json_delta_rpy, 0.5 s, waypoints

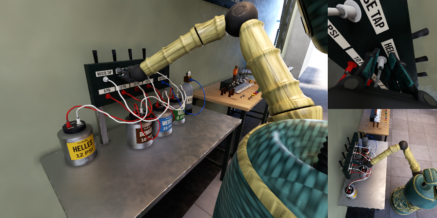R 989 -149 443, 97 -13 -20, 7 -64 76, 26. Base. Camera 81 315 638, 69 -61 -39, -66 -75 0

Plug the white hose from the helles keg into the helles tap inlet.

{"arm": {"position": {"x": -11.5, "y": 3.2, "z": 5.2}, "rotation": {"roll": 0.1, "pitch": 0.1, "yaw": 0.1}, "grip": 0.28}, "base": {"forward": -0.2, "left": 0.0, "turn_left": 0.0}}
